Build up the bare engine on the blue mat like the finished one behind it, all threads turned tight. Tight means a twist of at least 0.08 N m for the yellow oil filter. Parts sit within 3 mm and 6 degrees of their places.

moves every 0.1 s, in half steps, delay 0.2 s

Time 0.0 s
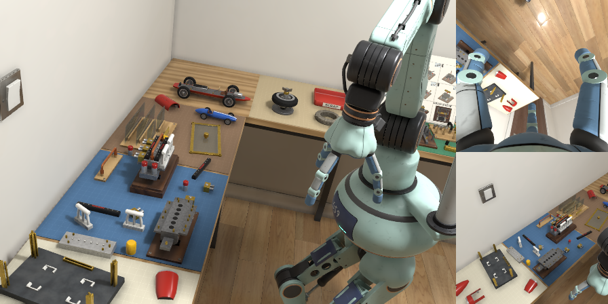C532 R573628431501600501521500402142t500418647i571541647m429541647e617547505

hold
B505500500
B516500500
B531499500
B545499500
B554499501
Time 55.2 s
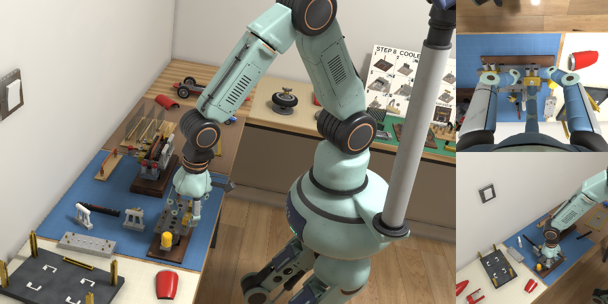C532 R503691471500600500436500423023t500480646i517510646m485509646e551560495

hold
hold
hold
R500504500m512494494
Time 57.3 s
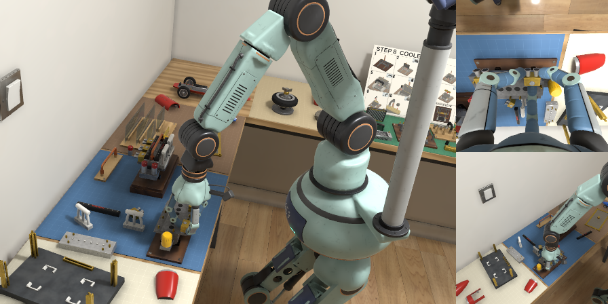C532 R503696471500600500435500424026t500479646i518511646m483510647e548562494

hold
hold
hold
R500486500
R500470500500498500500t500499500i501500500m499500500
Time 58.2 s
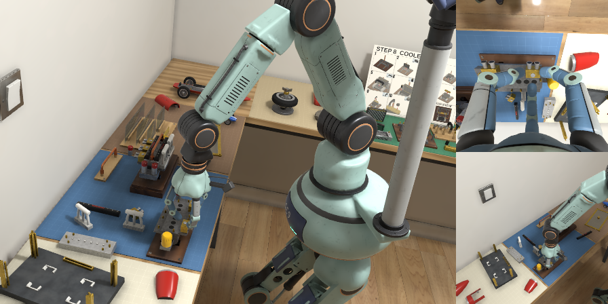C532 R501689472501600500441501419029t500478646i520512646m481511646e551559497

R449512537499464496500t500498501m498501500
R447518537499464496500i501500500m499500500
R449520537499464496500
R451520536499464496500t500499500
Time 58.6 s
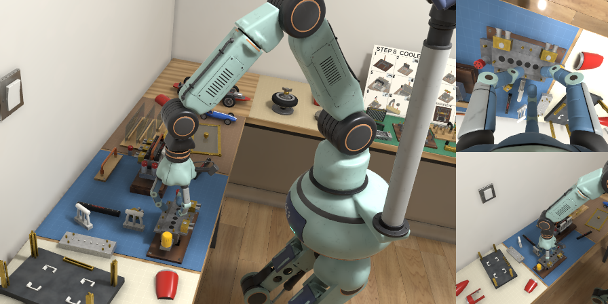C532 R490690480505600500464501407033t500476647i521513646m479513646e545563499

R450522535499462497500
R450520535499462497500
R451520538499464497500
R451520538499464497500
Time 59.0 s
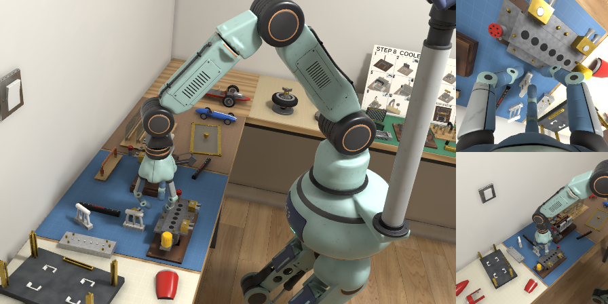C532 R480694488508600500492501400034t500475647i522512646m479512646e536570501

R451524536498464495500
R455526533498464495500
R464532524497470497500
R478534514498476499500
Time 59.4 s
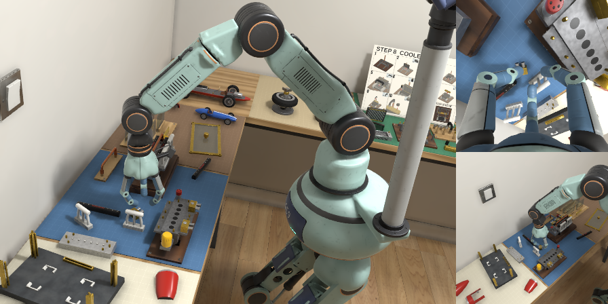C532 R470699495512599500518498402034t500475647i522512646m479512646e527579504

R492528506498486499500
R497520501
R500512500
R500506500
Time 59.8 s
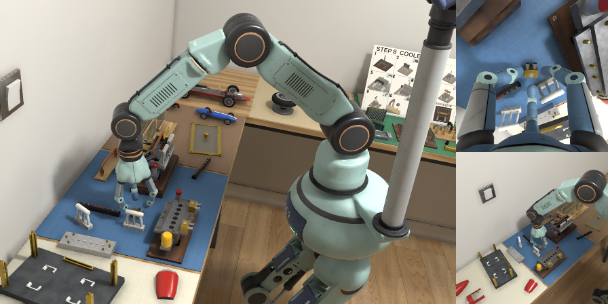C532 R467705497513599500530496405034t500475647i522512646m479512646e523584505

hold
hold
R501514498500504500500
R503526499500506500500
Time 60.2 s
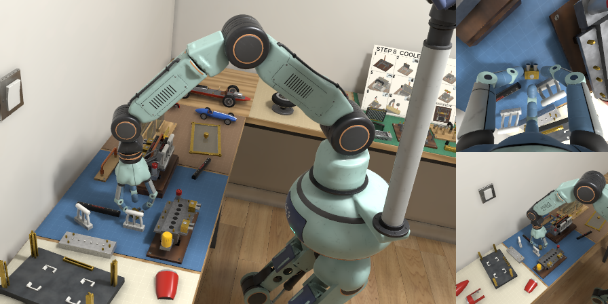C532 R467706497513599500529496405034t500475647i522512646m479512646e523585505

R501528498
R500520500
R500512500
hold
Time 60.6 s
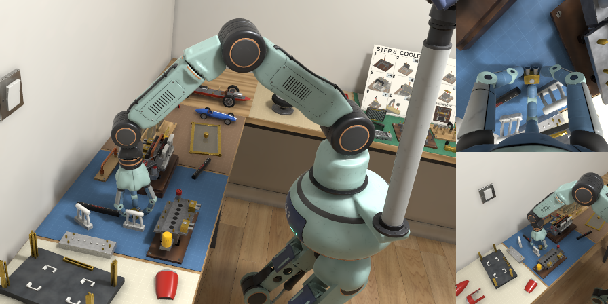C532 R467711497513599500527496404034t500475647i522512646m479512646e521588505

hold
Rt500505500i496498500m504498500
hold
Rt500505500i496498500m504498500
Rt500505500i496498500m504498500
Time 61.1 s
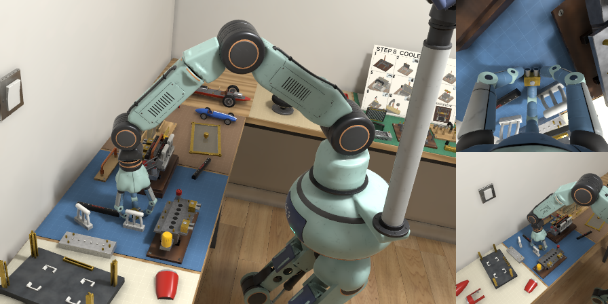C532 R467712497513599500527496404028t500478647i519511647m481511646e521588505

Rt500500499i501500500m504497500
Rt500505498i493495497m506496497
Rt500511495i486491493m513492493
Rt500516492i480488488m517490489
Rt500513494i484491491m514492492
